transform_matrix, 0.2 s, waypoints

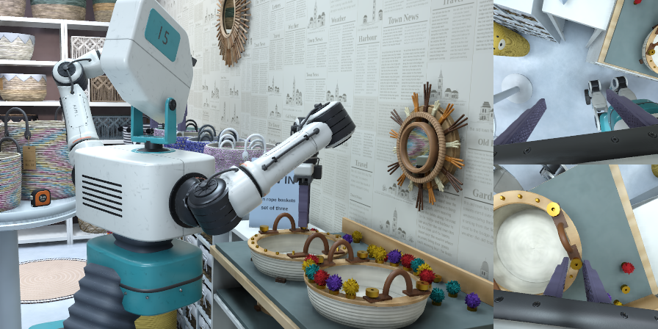R 499 -104 909, 0 0 -100, 84 54 0, 30. L 327 296 1156, 0 0 -100, 0 -100 0, 128. Base. Camera -646 -1027 1274, 70 70 -14, 71 -70 2
right matrix: -0.542 0.841 0.000 0.499 0.841 0.542 0.000 -0.104 0.000 0.000 -1.000 0.909; gripper: 0.030
left matrix: 1.000 0.000 0.000 0.327 0.000 -1.000 -0.001 0.296 0.000 0.001 -1.000 1.156; gripper: 0.128
base: 0.000 0.000 0.000

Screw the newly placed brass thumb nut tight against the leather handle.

right matrix: -0.873 0.488 -0.001 0.499 0.488 0.873 0.001 -0.103 0.001 0.000 -1.000 0.915
left matrix: 1.000 0.000 0.000 0.327 0.000 -1.000 0.000 0.296 0.000 0.000 -1.000 1.156
